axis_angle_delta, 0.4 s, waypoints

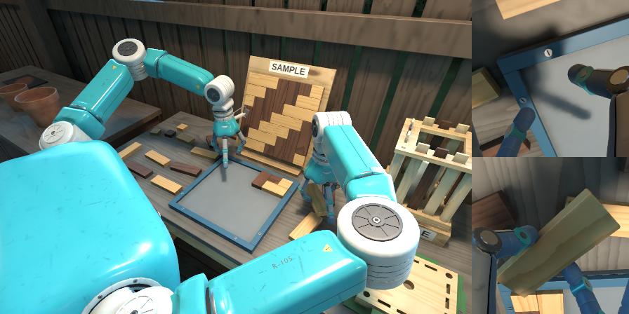R 544 -157 63, 0 -1 -100, -87 49 -1, 32, tips 0 -23 124, 89 0 114, 0 23 124, -89 0 115. L 481 157 64, 6 -8 -100, 73 -67 9, 43, tips 0 28 123, 96 0 109, 0 -28 123, -93 0 112. Base. Camera 84 -448 588, 45 65 -60, 81 -59 -4

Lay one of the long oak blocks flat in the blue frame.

right position: -6.3 8.1 -0.2; rotation: -0.01 0.01 1.00 28.4; gripper: 1.7; thumb: 0.0 0.4 -0.1; index: 0.1 0.0 0.0; middle: 0.0 -0.6 -0.2; ring: 0.0 0.0 0.0
left position: 0.3 14.9 0.0; rotation: 0.02 0.10 0.99 23.3; gripper: 4.3; thumb: 0.0 -0.1 0.0; index: 0.0 0.0 0.0; middle: 0.0 0.0 0.0; ring: -0.3 0.0 -0.3
base: 0.0 0.0 0.0
